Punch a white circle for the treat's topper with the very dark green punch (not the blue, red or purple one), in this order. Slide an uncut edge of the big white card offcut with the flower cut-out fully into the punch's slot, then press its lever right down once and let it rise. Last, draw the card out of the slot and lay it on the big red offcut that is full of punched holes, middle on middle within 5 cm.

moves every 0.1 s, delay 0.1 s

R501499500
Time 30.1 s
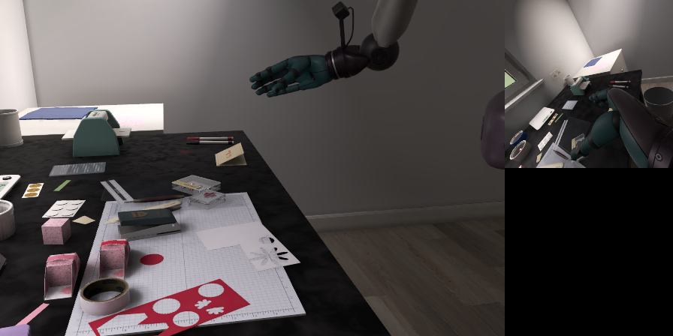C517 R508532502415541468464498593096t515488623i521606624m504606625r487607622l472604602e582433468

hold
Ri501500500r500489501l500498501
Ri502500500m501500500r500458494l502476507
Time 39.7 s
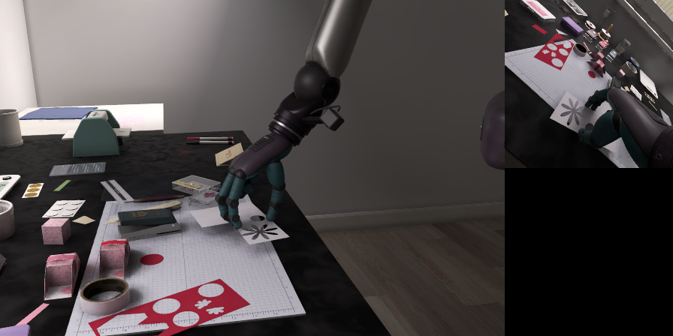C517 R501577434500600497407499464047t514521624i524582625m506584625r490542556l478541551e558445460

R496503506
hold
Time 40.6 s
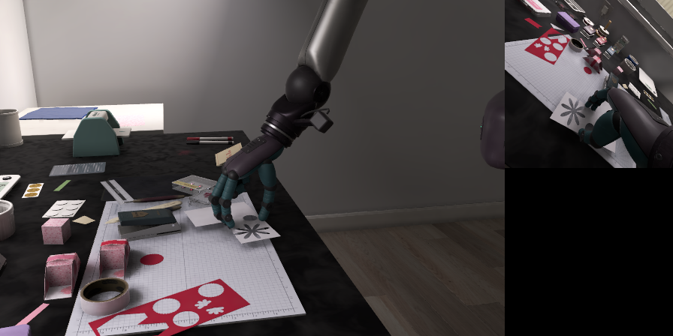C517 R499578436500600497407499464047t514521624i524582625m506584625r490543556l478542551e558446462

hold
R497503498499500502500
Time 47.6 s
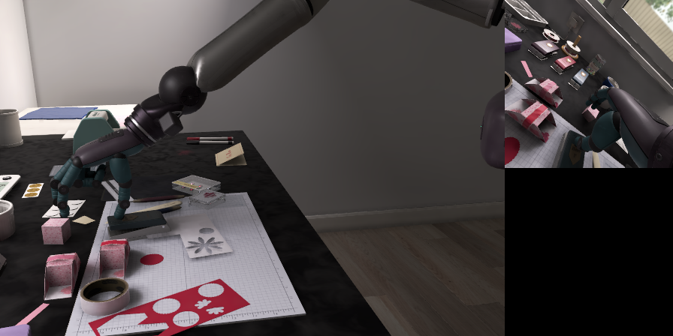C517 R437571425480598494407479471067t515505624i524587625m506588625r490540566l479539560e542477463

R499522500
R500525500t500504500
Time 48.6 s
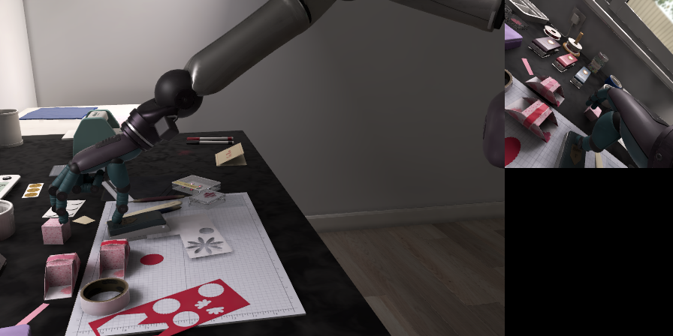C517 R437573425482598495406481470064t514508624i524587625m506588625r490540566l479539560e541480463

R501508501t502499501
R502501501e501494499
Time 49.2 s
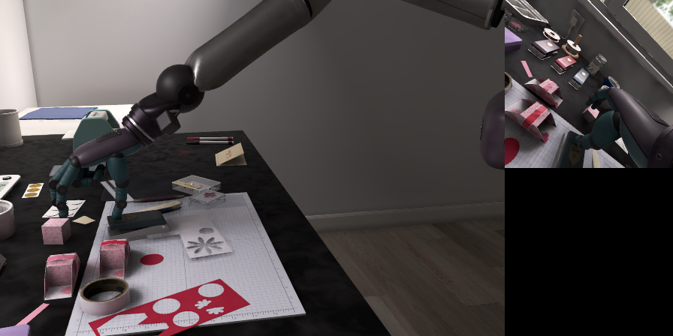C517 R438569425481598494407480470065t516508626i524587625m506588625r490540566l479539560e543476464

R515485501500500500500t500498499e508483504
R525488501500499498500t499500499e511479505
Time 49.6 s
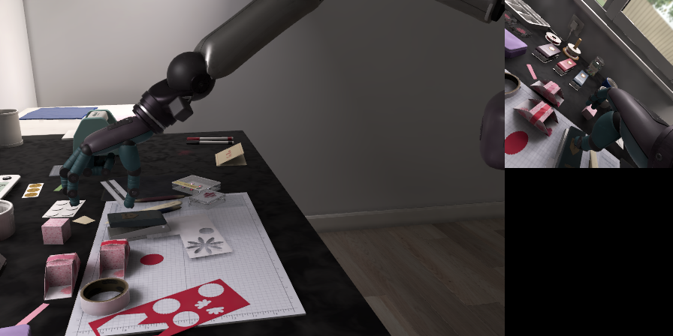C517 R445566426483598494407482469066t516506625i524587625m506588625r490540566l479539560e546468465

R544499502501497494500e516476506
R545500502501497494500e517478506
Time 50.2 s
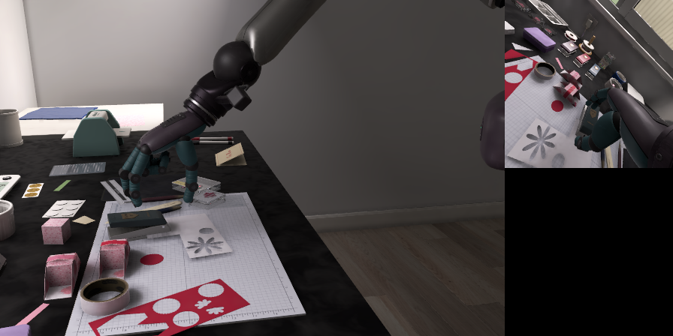C517 R469566427493600496407492465066t515506624i524587625m506588625r490540566l479539560e556454467

R540509502501497495500
R529519501501498496500
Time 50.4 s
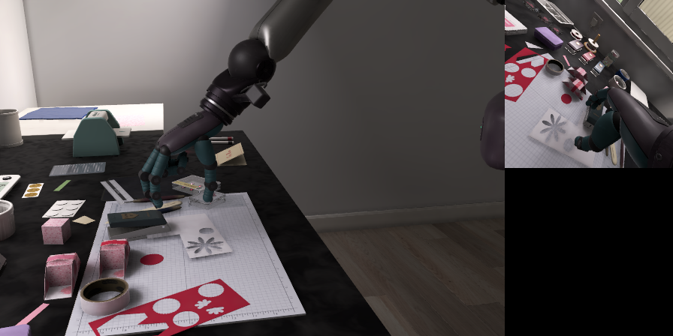C517 R477567427497600497407496463066t515506624i524587625m506588625r490540566l479539560e558452467

R517525500
R507527499
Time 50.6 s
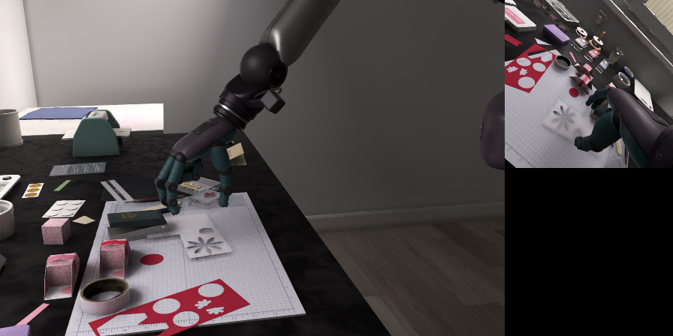C517 R480571428498600497407497462066t515506624i524587625m506588625r490540566l479539560e556451465

R503525500
R501520501
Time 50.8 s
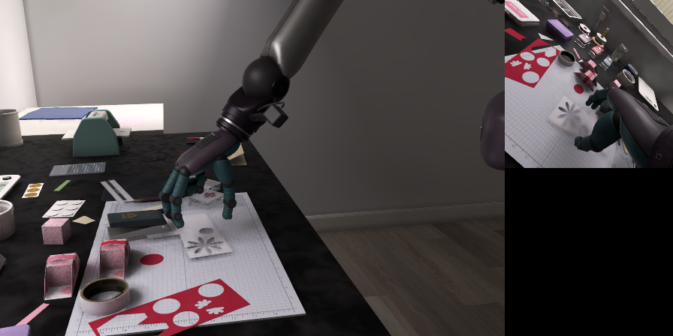C517 R481576427499600497407498462066t515506624i524587625m506588625r490540566l479539560e553453462

R501515501
R501509500
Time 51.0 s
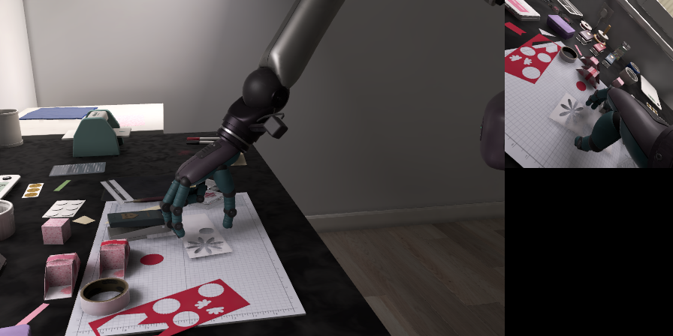C517 R481579428499600497407498462066t515506624i524587625m506588625r490540566l479539560e551454460

hold
hold
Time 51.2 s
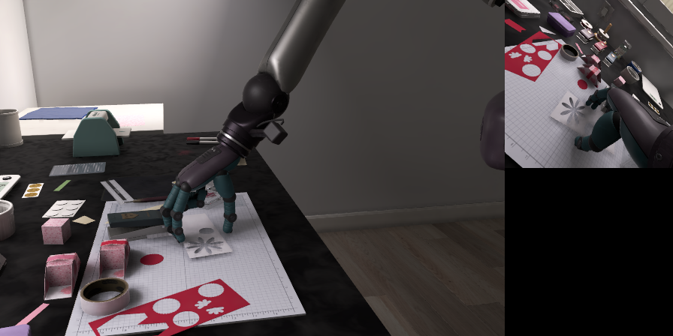C517 R481580428499600497407498462066t515506624i524587625m506588625r490540566l479539560e550455459

hold
Rt500505500i500495500m500495500
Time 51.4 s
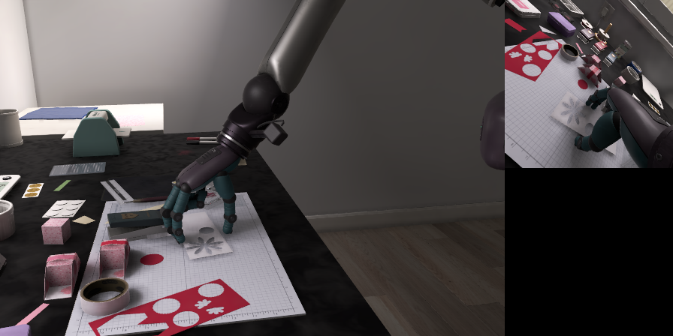C517 R481580428499600497407498462066t515506624i524587625m506588625r490540566l479539560e550455459

hold
Rt500505500i500495500m500495500
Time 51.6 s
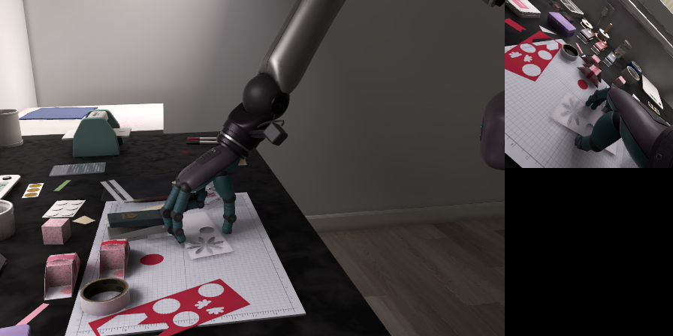C517 R481580428499600497407498462059t516510624i524583625m506584625r490540566l479539560e550455459

Rt499504500i500495500m500495500
Rt499499500i500495500m500495500
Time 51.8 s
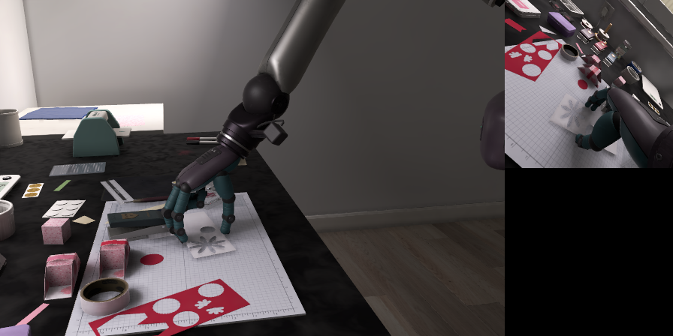C517 R481580428499600497407498462055t515511624i524581625m506582625r490540566l479539560e550455459

Ri500495500m500501500
Rt500498500i500495500
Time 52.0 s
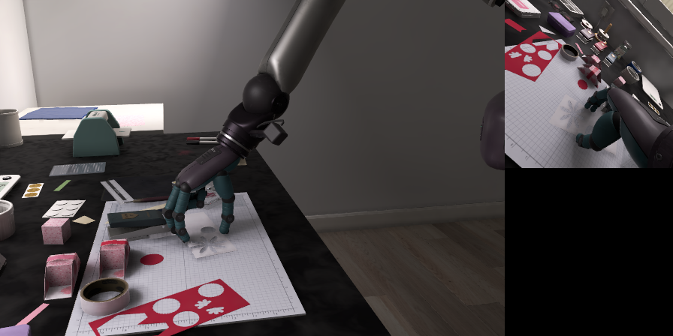C517 R481580428499600497407498462053t515511624i524578625m506580625r490540566l479539560e550455459

Ri500495500
Ri500495500
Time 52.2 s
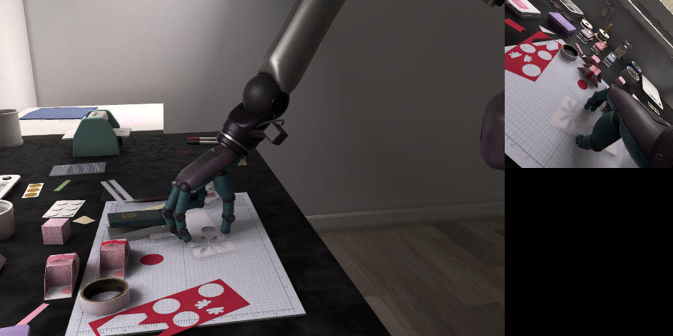C517 R481580428499600497407498462054t515510624i524575626m506583625r490540566l479539560e550455459

Rt501505500i500499500m500497500r500500499l500500499
Rt501509499i499498499m500495499r500500497l501500497
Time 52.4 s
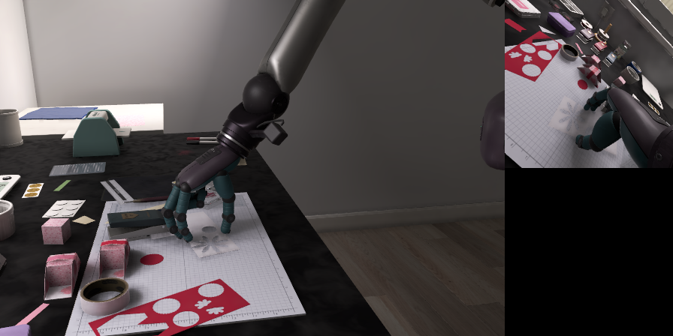C517 R481580428499600497407498462053t515510624i524574626m506582625r490540566l479539560e550455459

Rt501510499i499498499
Rt500508499i499496499m500496499r500500497l501501497
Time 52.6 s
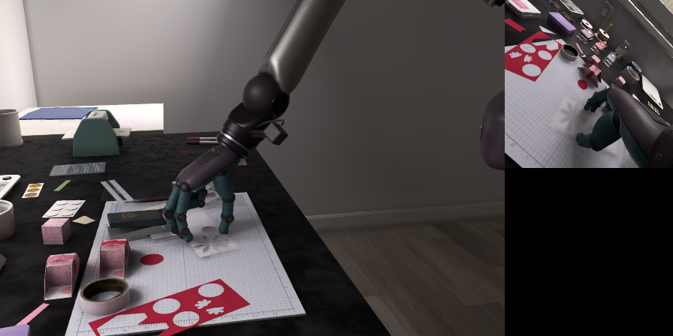C517 R481580428499600497407498462047t515514624i524575625m506578624r490540564l479539558e550455459

Rr500500497l501500497
Rr500500497l500500498
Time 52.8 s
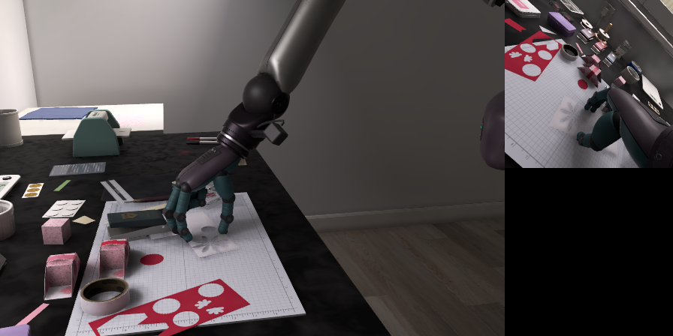C517 R481580428499600497407498462047t515515624i523575625m506578624r490540562l479540556e550455459

R503499501r500500497l500500498
R506498502r500500497l500500498
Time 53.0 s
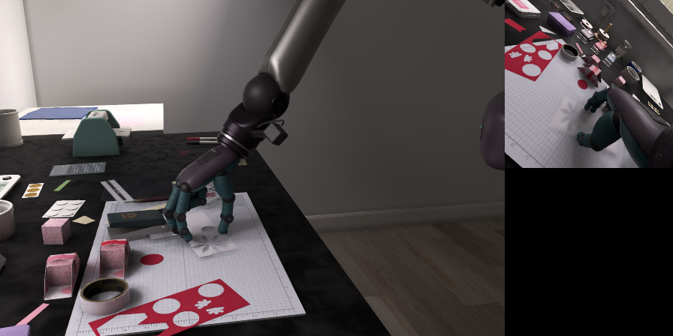C517 R481580428499600497407498462047t515515624i523575625m506578624r490540560l479539555e550455459

R510498504
R512499505m500498500r500501498l500501498
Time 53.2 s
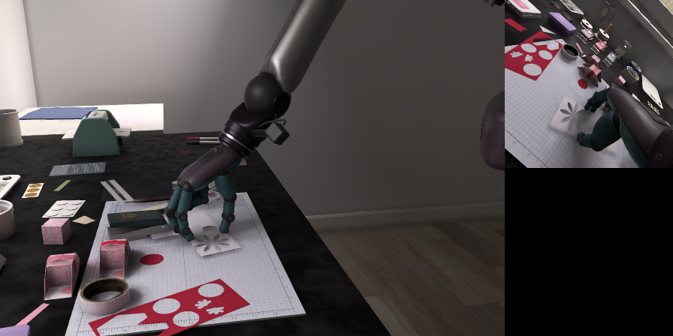C517 R482580428499600497407498462047t514515624i523575625m506578624r490540559l479539553e551454459

R515499506
R517499507
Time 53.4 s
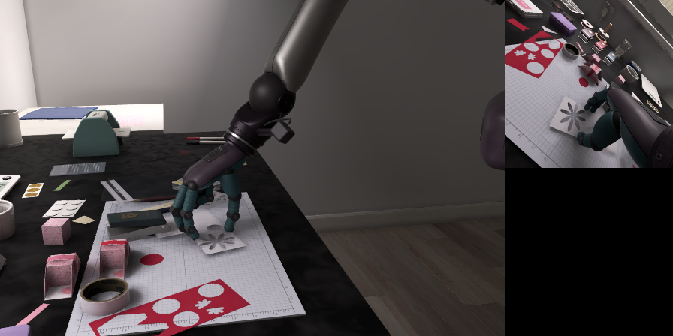C517 R485580429499600497407498462047t514515624i523575625m506578625r490540558l479540552e551453459

R519500508r499501499l500501499
R520499508
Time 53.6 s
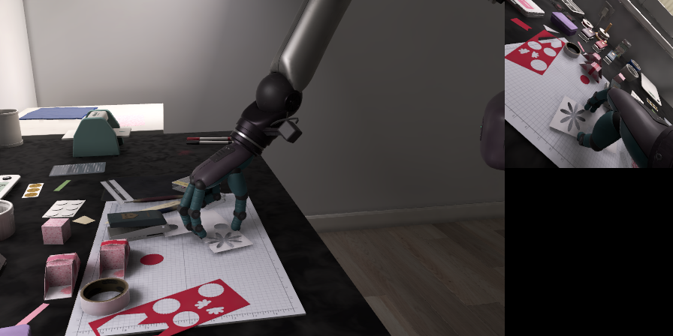C517 R488580431499600497407498463047t514515624i523575625m506578625r490541557l479541552e552451459

R521499508
R520496508r500501499l500501499
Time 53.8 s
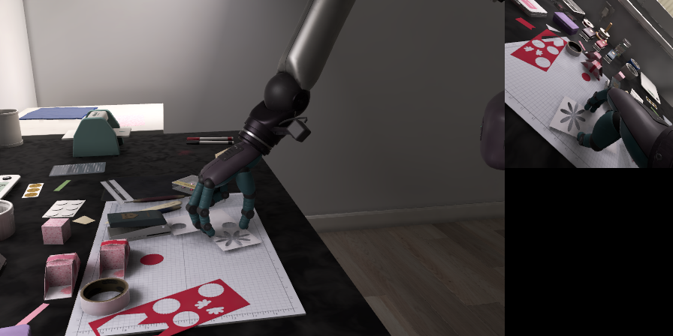C517 R491580432499600497407498462047t514515624i523575625m506578625r490541557l478541551e554450459

R515488506
R510478504e518484507
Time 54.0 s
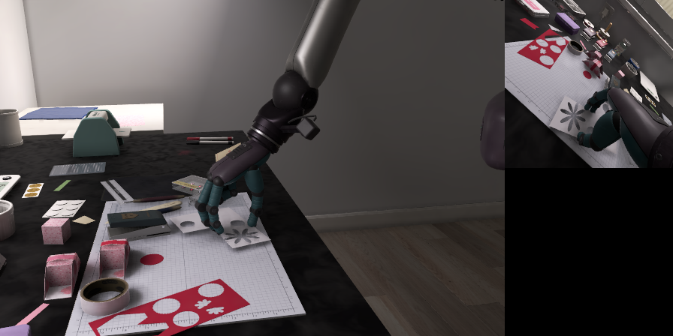C517 R494579434499600497407498463047t514515624i523575625m506578625r490542556l478542551e556448460

R506469500e524481509
R504465495
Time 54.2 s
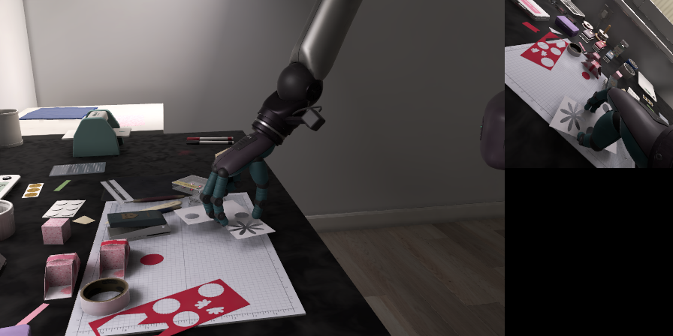C517 R495574434499600497407498462047t514515624i523575625m506578625r490542556l478542551e559444461

R502470481500505500500
R499477466500510499500
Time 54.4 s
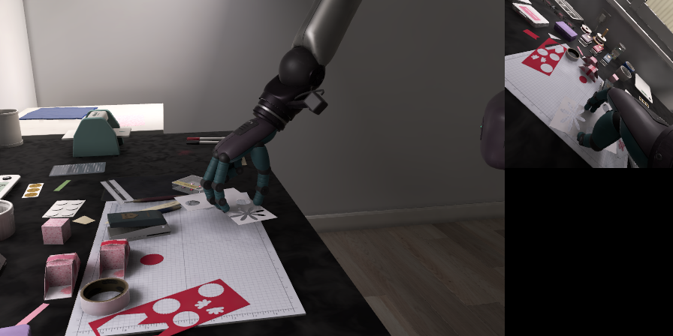C517 R496567430499600497406498466047t514515624i523575625m506578625r490542556l478542551e563440459

R496487453500513500500
R494493451500514500500
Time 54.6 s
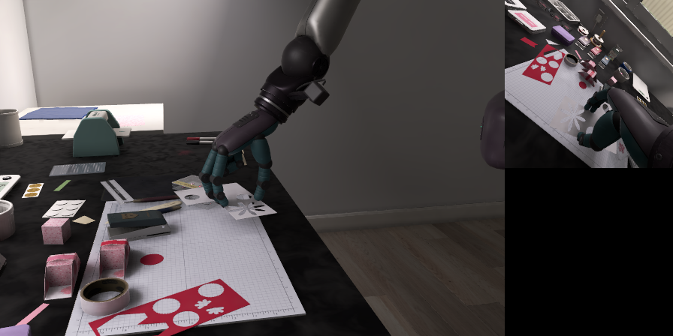C517 R495565424499600497404498472047t514515624i523575625m506578625r490542556l478542551e560435444

R495497451500514500500
R495498451500514500500
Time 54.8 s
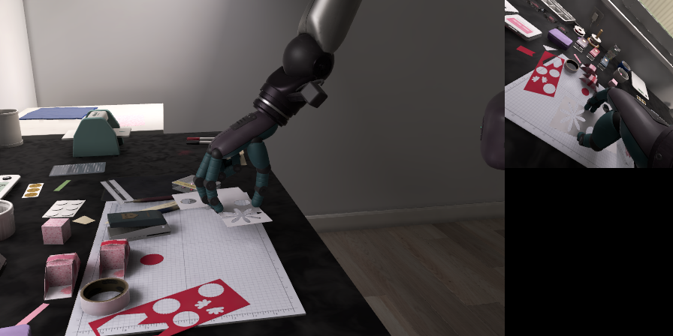C517 R494565414499600497402498480047t514515624i523575625m506578625r490542556l478542551e557433429

R496499451500514500500
R495499451501514500500
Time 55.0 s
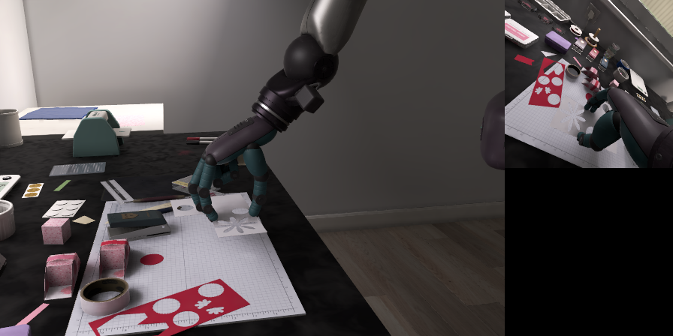C517 R493565406499600497401499489047t514515624i523575625m506578625r490542556l478542551e557433415

R495499451501514500500
R495499451500514500500
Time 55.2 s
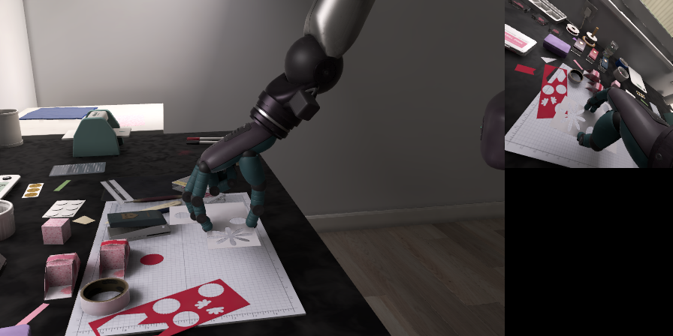C517 R492564397499600497400499498047t514515624i523575625m506578625r490542556l478542551e559434400

R496499451500514500500
R496499452500513500500
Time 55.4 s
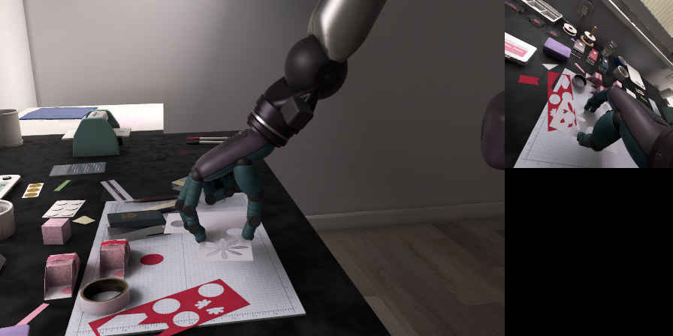C517 R491565388499600497400499507047t514515624i523575625m506578625r490542556l478542551e563437387

R496499451501513501500
R496501454500512501500
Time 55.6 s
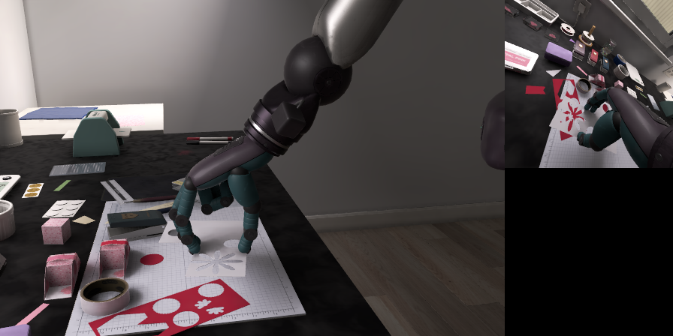C517 R490565380499600497401499515047t514515624i523575625m506578625r490542556l478542551e569441374

R497509462500510501500
R498517474500507500500
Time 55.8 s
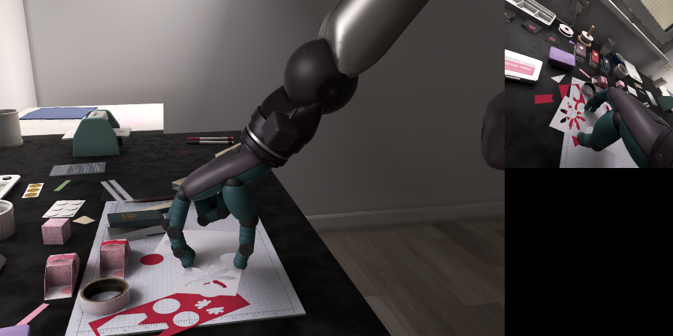C517 R489565372498600497402499522047t514515624i523575625m506578625r490542556l478542551e574447363

R500516487
hold
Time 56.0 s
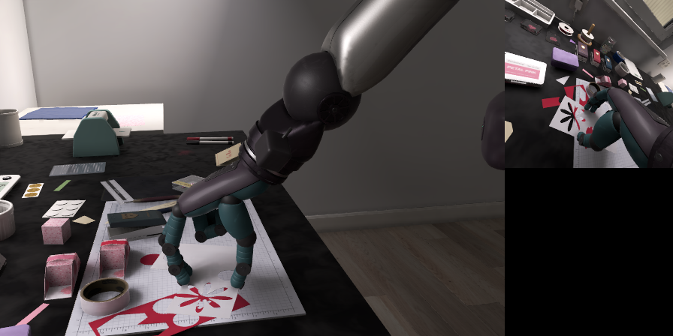C517 R489569368499600498403499525047t514515624i523575625m506578625r490542556l478542551e576452358

hold
hold
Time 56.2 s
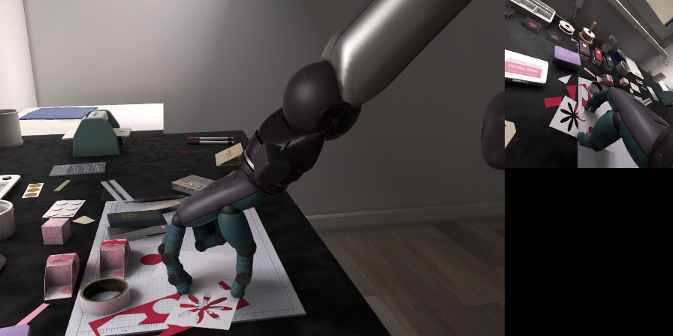C517 R489570368498600497403499525047t514515624i523575625m506578625r490542556l478542551e576452358

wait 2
R500500501
hold
R500499501
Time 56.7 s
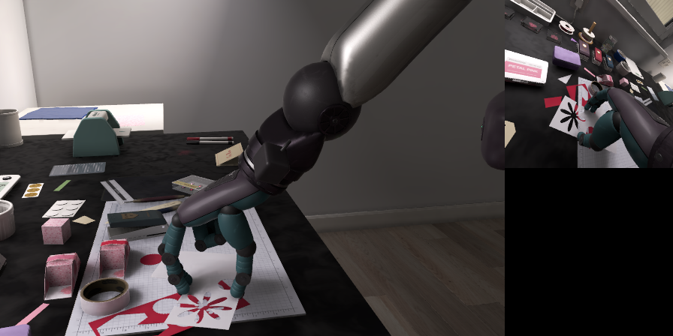C517 R489570368498600498403499525047t514515624i523575625m506578625r490542556l478542551e575453358

hold
hold
R499505501500502500500
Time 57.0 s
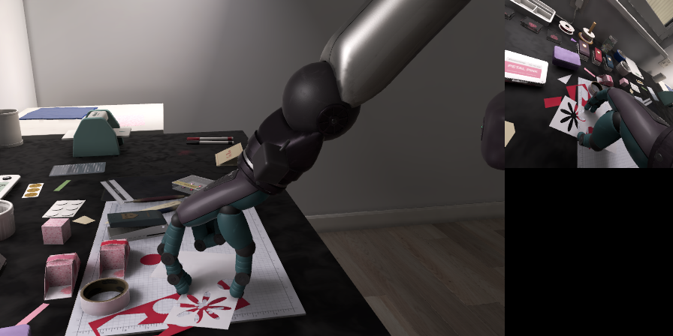C517 R489570368498600498403499525047t514515624i523575625m506578625r490542556l478542551e575452358

R498511501500503500500
R498515500500504500500
